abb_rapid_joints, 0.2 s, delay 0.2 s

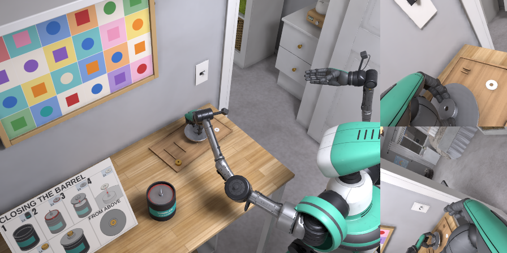R joints 50 51 32 129 -98 92 -63, 450 -292 315, 50 86 -1, 79 -47 -39, 96, tips 15 -12 123, 21 106 124, 4 106 125, -13 107 122, -28 104 102. L joints 102 16 -58 48 67 -71 -1, 755 97 63, 4 -2 -100, -88 47 -4, 33, tips 14 -18 124, 24 -66 125, 6 -67 125, -10 -43 56, -22 -42 51. Torso joints 145. Base. Camera -101 1040 1394, 48 -50 -72, -71 -70 1
T_ROB_R: MoveAbsJ [50.1,51.1,31.8,128.7,-98.1,91.7,-63.0], vmax, fine, tool0;
T_ROB_R: g_MoveTo 96.0;
T_ROB_R: Set_thumb [14.9,-12.0,123.1];
T_ROB_R: Set_index [21.1,105.6,124.2];
T_ROB_R: Set_middle [3.9,106.3,125.3];
T_ROB_R: Set_ring [-12.6,106.7,121.6];
T_ROB_R: Set_little [-28.1,104.4,102.2];
T_ROB_L: MoveAbsJ [101.8,16.4,-58.2,48.2,67.0,-70.9,-1.2], vmax, fine, tool0;
T_ROB_L: g_MoveTo 33.1;
T_ROB_L: Set_thumb [14.3,-18.3,124.2];
T_ROB_L: Set_index [23.9,-65.9,125.3];
T_ROB_L: Set_middle [5.9,-66.9,125.3];
T_ROB_L: Set_ring [-10.4,-42.9,55.7];
T_ROB_L: Set_little [-22.1,-42.2,50.9];
Set_torso [145.5];
Set_base [0.0,0.0,0.0];

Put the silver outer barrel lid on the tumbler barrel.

T_ROB_R: MoveAbsJ [50.1,51.1,31.9,128.7,-98.1,91.7,-63.1], vmax, fine, tool0;
T_ROB_L: MoveAbsJ [98.4,33.3,-54.5,72.4,62.9,-68.0,7.0], vmax, fine, tool0;
T_ROB_L: g_MoveTo 18.2;
T_ROB_L: Set_thumb [15.4,-31.4,122.5];
T_ROB_L: Set_index [23.5,-61.0,123.7];
T_ROB_L: Set_middle [5.7,-61.3,123.3];
T_ROB_L: Set_ring [-10.2,-42.5,55.8];
T_ROB_L: Set_little [-21.7,-42.1,50.8];
Set_base [-0.1,0.0,0.0];
